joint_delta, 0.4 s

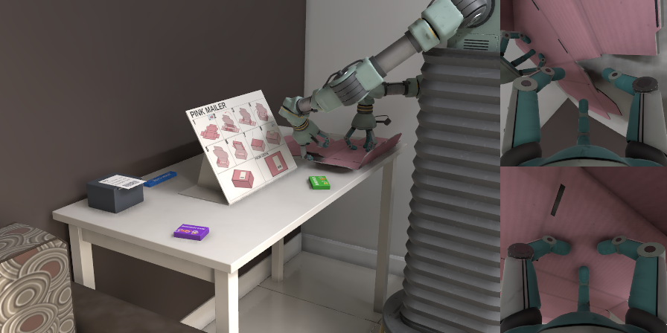R joints 34 15 -51 74 68 -106 -20, 477 -114 761, 1 0 -100, -10 100 0, 43, tips 0 -29 132, 27 15 131, -25 15 132. L joints 45 28 -64 53 122 -66 -67, 549 125 811, 7 -70 -72, -6 71 -70, 64, tips 0 40 146, 35 -20 147, -35 -20 146. Torso joints 494. Base. Camera -510 1855 1373, 59 -75 -30, -79 -61 0

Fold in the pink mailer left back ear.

R496493497470482532475503t500499504i498502505m496502504 L501460499465483513495485t500492500i492504500m506504500 B500500500
